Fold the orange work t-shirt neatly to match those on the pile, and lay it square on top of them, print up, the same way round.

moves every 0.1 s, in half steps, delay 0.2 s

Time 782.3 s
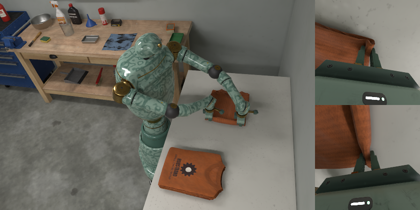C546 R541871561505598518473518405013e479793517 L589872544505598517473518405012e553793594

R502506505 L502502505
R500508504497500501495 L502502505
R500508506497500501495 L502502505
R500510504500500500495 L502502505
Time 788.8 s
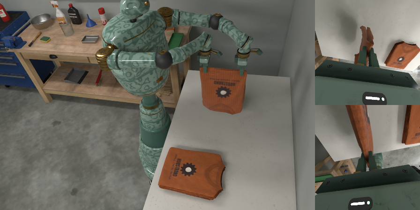C546 R535768568500600500472500404008e478705525 L585768554500600500473500404008e558718621

hold
hold
hold
hold
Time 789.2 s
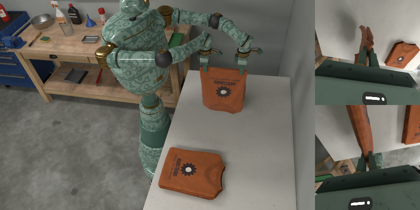C546 R535767568500600500472500404008e478705525 L585767554500600500473500404008e558717621

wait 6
B500497502
B501490506
B503481511
R495498496 B505472516
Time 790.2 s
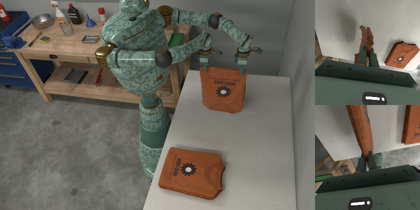C546 R535767568500600500473500404008e478705524 L585767554500600500473500404008e557717621

B506464521
B507456525
B508450529
B509445532
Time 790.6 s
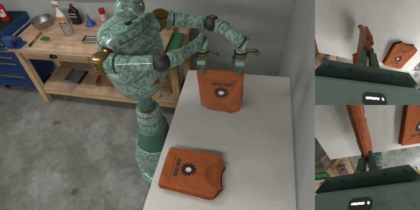C546 R529767562500600500478500402008e475705517 L579767550500600500478500402008e550717617

B510441534
B510437536
B511434538
B512432539
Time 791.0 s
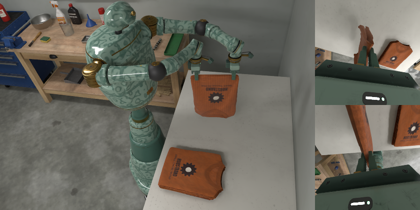C546 R519767550500600500487500401008e470705500 L570767543500600500488500401008e535717607

B512432539
B511434538
B511437537
B510439536
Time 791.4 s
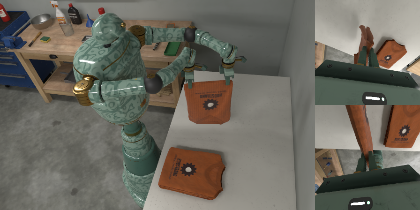C546 R509767534500600500499500400008e466705479 L560767533500600500500500400008e518717593

B509443533
R498498499500498500500 B508449529
B508456526
B506463522
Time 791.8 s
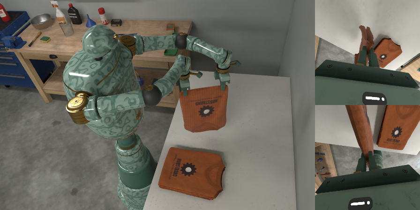C546 R501767519500600500509500400008e464705460 L552767524500600500510500400008e504717578

B504470517
R500500506 B503478512
B502487507
hold
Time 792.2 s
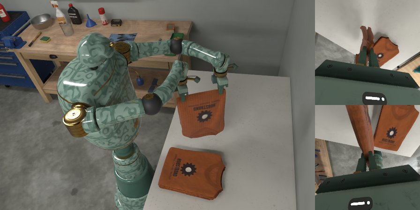C546 R498767510500600500516500401008e464704447 L548767518500600500516500401008e496717568

hold
hold
hold
hold
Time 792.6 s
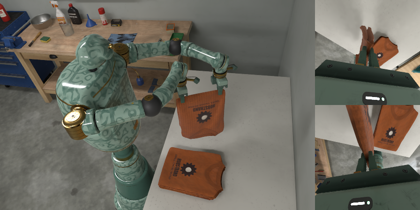C546 R497767509500600500517500401008e464705445 L548767517500600500517500401008e494717566

hold
hold
hold
hold
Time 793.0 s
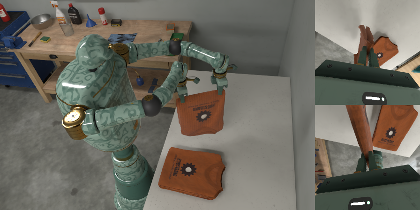C546 R497767509500600500517500401008e464705445 L548767517500600500517500401008e494717566

hold
hold
hold
hold
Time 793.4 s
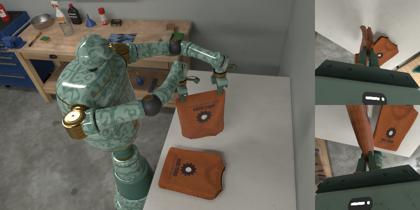C546 R497767509500600500517500401008e464705445 L548767517500600500517500401008e494717566

hold
hold
hold
hold
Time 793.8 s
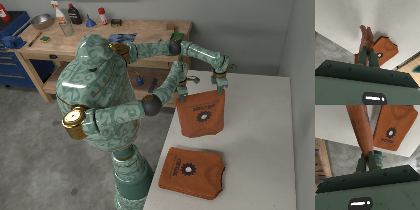C546 R497767509500600500517500401008e464705445 L548767517500600500517500401008e494717566

hold
hold
hold
hold
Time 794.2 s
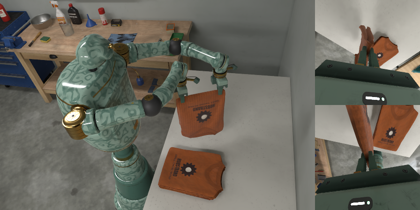C546 R497767509500600500517500401008e464705445 L548767517500600500517500401008e494717566

hold
hold
hold
hold
hold
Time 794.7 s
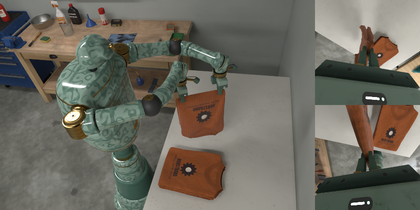C546 R497767509500600500517500401008e464705445 L548767517500600500517500401008e494717566

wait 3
R498498493500498500500 L500498496500498500500
R497498484498496499500 L499498491500496500500
R498496476498494499500 L497496486498494499500
R500496472498492499500 L497494484498494499500
R499494468498490499500 L498494482499492497500
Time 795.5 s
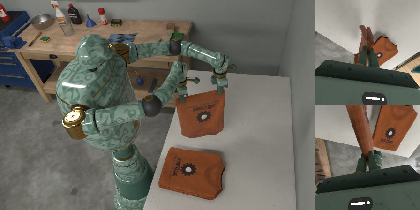C546 R497767508501600500518499402008e464704444 L548767517500600500518500402008e495717566

R499494461498490499500 L497494480499490497500
R502494456498488499500 L498494476496490499500
R503494452496488499500 L499494474496488499500
R504494450496486500500 L500494472496486499500
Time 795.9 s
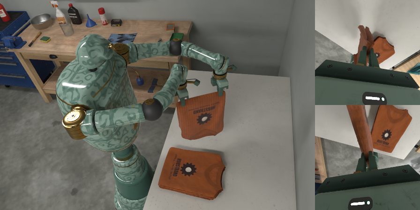C546 R497766501501600499524498403008e465703437 L548766513501600499524499403008e495717564

R504494448496486500500 L498494471496486499500
R508494445496486499500 L499494470496486499500
R509494441496484499500 L501494468497486497500
R510496438496484499500 L502494467497484497500
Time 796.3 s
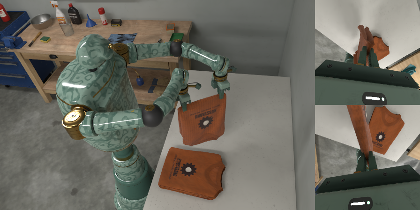C546 R499765490502600496533496406008e466703428 L548765507502600496533496406008e496716561

R512496438496484499500 L501494464496484499500
R517494438496482499500 L502496467496484499500
R519494439494480498500 L504496467496482499500
R519496437494482498500 L504496467497482497500
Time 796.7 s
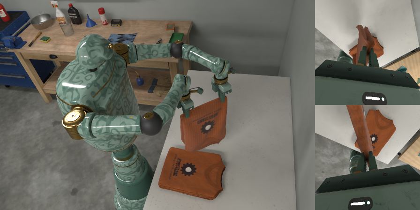C546 R501765477504600494543493410008e465702417 L548764499504600494543493410008e497715556

R521496437496482499500 L504496465495482496500
R525496439496480499500 L504496465494482498500
R527498440494480498500 L506496466494480498500
R530498441495480496500 L507498469497480497500
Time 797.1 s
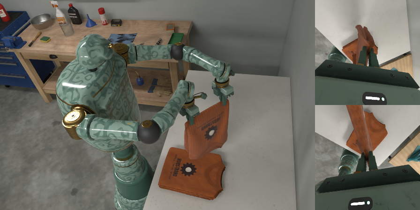C546 R506764463506600492555490417008e463703408 L549764492507599492555490417008e498715551

R532498443495480496500 L507498469495480496500
R536498443494478493500 L508498467494480493500
R541498443493476491500 L509498469493478491500
R542500445493476491500 L511498470493476491500
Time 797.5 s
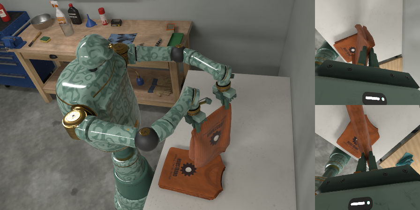C546 R513764451509599490566487426008e461705401 L551764485510599490566486426008e498715545

R544500446493478491500 L510498472495476492500
R545500446493478489500 L512500473495478492500
R547500449495476490500 L512500473493478491500
R548500452495478492500 L513500477493478491500
